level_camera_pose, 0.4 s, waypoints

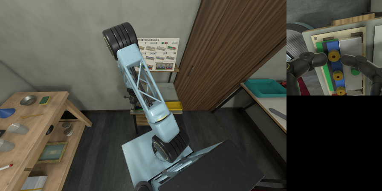R -91 885 568, 0 100 0, 20 0 98, 24, tips 0 -25 158, 30 125 157, 0 23 160, -30 124 157. Camera 935, 0 78 63, 100 0 0
R477721392500600500520500598024t500500500i500500500m500500500r500500500

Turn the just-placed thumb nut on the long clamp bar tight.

R477721392500600499447501585025i500500501
